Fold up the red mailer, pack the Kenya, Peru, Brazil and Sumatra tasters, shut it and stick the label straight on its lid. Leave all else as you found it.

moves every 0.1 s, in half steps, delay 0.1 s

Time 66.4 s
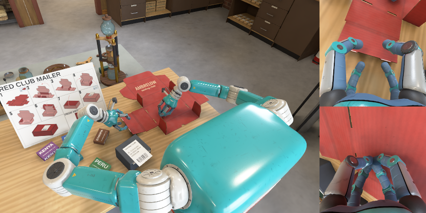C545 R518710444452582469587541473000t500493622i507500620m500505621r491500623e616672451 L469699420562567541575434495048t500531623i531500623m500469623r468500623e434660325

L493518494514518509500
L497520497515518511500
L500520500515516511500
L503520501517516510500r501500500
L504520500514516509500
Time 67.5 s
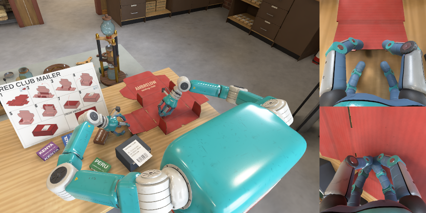C545 R518710444452582469587541473000t500493622i507500620m500505621r491500623e616672451 L469706419562567541578447467047t500530623i530500623m500470623r470500623e436665325

L518504512
L520502513
L521502515
L521500515
L514492509m500499500
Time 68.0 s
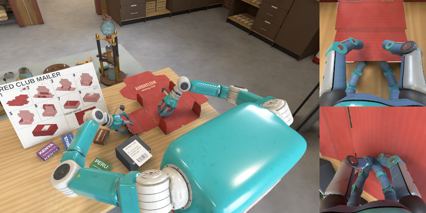C545 R518710444452582469587541473000t500493622i507500620m500505621r491500623e616672451 L474707422562567541578447468046t500530623i530500623m500471623r471500623e438666329

Rt500502499 L509484505t500497500i497500500m500502500r502500500
L502476506504500494500t500496499i492500498m500507498r507500498
L502472506508500488500t500489496i483500494m500516494r516500494
L504472505509500486500t500483493i475500489m500525489r525500489
L509472505509500486500t500480490i473500484m500528484r528500484
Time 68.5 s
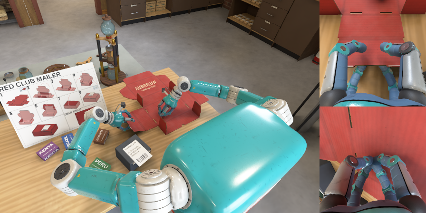C545 R518710444452582469587541473000t500493622i507500620m500505621r491500623e616672451 L476700424567560544574443465023t500520620i516500619m500483619r483500619e438666328

L514472509511500485500t500487494i482500489m500519489r519500489
L519468516509500486500t500510506i516500508m500484508r484500508
L531454524498500501500t500515508i519500509m500481509r481500509
L545442532485500521500t500516508i520500508m500478510r478500510
L556442538474500538500t500506503i509500503m500483506r483500506
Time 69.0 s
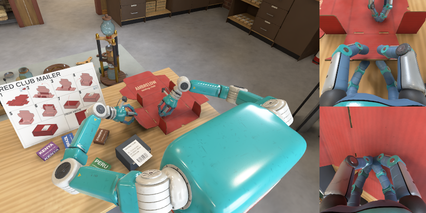C545 R518710444452582469587541473000t500493622i507500620m500505621r491500623e616672451 L483689428567560544574443465035t500524623i525500624m500475623r476500623e438661334

L562450542468500549500t500500501i500500499r494500502
L566460547465500553500t500498499i496500499m500496501r499500500
L567472549465500553500t500498499m500501500r504500499
L565490545468500549500m500505499r506500498
L559504541473500545500m500508498r507500498
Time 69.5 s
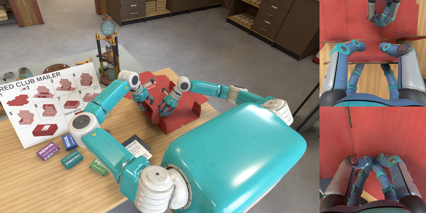C545 R518710444452582469587541473000t500493622i507500620m500505621r491500623e616672451 L500681440530594519594475478043t500524623i524500623m500468626r470500625e453636365

L536506526483500528500m500508497r507500498
L509498507m500507497r506500498
L489476489501498497500m500506498r505500498
L484454481504498494500r504500499
L484446476505500491500m500502500r503500499
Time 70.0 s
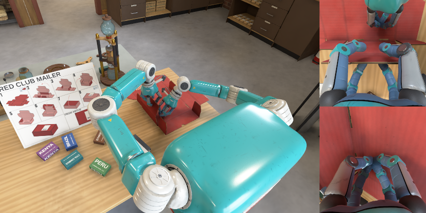C545 R518710444452582469587541473000t500493622i507500620m500505621r491500623e616672451 L503677441519597513597484480034t500524623i524500623m500477623r477500623e459630370

L486448475505498491500t500503500i503500500m500497500r499500500
L499468470502478495500r497500500
L514488466497460499500r496500500
L522500463496452500500r497500501
L522500463496448500500
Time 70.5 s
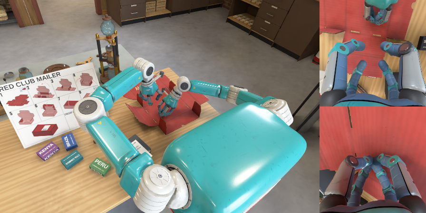C545 R518710444452582469587541473000t500493622i507500620m500505621r491500623e616672451 L504670432518597519598481504039t500527623i527500623m500474623r475500623e452626364

L521500461496448500500
L522500463496448500500
L525502464496448500500
L525506466496448500500
L527512470496448501500
